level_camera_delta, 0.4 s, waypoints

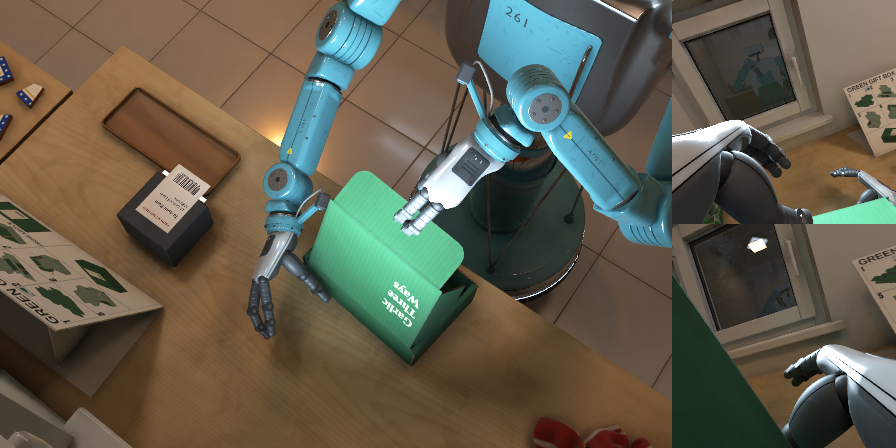R -96 1319 446, 46 41 -79, -76 -27 -59, 96, tips 15 -12 123, 21 106 124, 4 106 126. L 84 1037 511, -43 90 8, 49 16 86, 50, tips 15 -15 124, 21 -79 125, 4 -79 125. Base. Camera 1382, -2 91 42, 100 2 0

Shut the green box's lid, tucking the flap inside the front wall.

R500500501500500500500t500500501i500500499m500500500 L432569504492522475500t500500500i500500500m500500500 B500500500
